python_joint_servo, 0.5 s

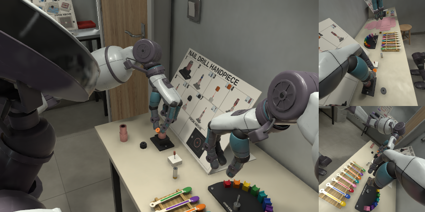R joints 139 55 -86 126 116 -62 -21, 543 -64 196, 1 -1 -100, 0 100 -1, 17, tips 21 39 153, 34 77 155, 9 77 154. L joints 80 62 -29 117 106 -87 -14, 579 251 105, -27 -8 -96, -38 92 3, 0, tips 21 -43 153, 24 -70 155, 9 -56 78. Torso joints 279. Camera 155 -376 628, 48 72 -51, 84 -55 1
right.servo_j([2.425, 0.961, -1.506, 2.197, 2.028, -1.087, -0.361])
right.gripper.move(0.017)
right.move_thumb(0.021, 0.039, 0.153)
right.move_index(0.034, 0.077, 0.155)
right.move_middle(0.009, 0.077, 0.154)
left.servo_j([1.397, 1.079, -0.501, 2.044, 1.854, -1.521, -0.252])
left.gripper.move(0.000)
left.move_thumb(0.021, -0.043, 0.153)
left.move_index(0.024, -0.070, 0.155)
left.move_middle(0.009, -0.056, 0.078)
torso.move(0.279)

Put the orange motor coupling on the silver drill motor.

right.servo_j([2.425, 0.961, -1.505, 2.197, 2.029, -1.087, -0.361])
right.move_index(0.034, 0.078, 0.155)
right.move_middle(0.009, 0.078, 0.154)
left.servo_j([1.168, 1.255, -0.374, 1.953, 2.022, -1.197, 0.242])
left.move_thumb(0.022, -0.051, 0.151)
left.move_index(0.025, -0.063, 0.153)
left.move_middle(0.009, -0.056, 0.079)
